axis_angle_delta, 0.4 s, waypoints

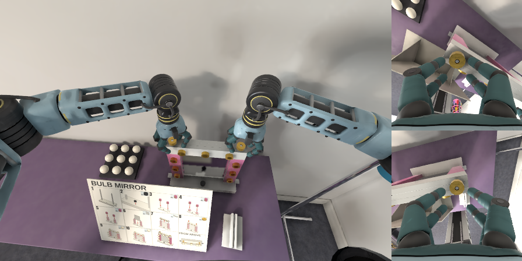R 418 -166 1079, 1 1 -100, -32 -95 -1, 38, tips 19 -27 131, 19 27 131, -19 27 131, -19 -27 131. L 451 58 1063, 0 0 -100, 39 -92 0, 39, tips 19 27 131, 19 -28 131, -19 -27 131, -19 27 131. Base. Head -2 52. Camera 130 -4 1546, 61 -2 -79, -4 -100 0

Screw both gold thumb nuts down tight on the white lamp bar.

right position: 0.4 -1.9 0.0; rotation: 0.00 0.00 1.00 60.4; gripper: 3.9; thumb: 0.0 0.0 0.0; index: 0.0 0.1 0.0; middle: 0.0 0.1 0.0; ring: 0.0 0.0 0.0
left position: 1.2 -1.1 0.0; rotation: 0.00 -0.01 1.00 51.8; gripper: 3.9; thumb: 0.0 0.1 0.0; index: 0.0 0.0 0.0; middle: 0.0 0.0 -0.1; ring: 0.0 -0.1 0.0
base: 0.0 0.0 0.0
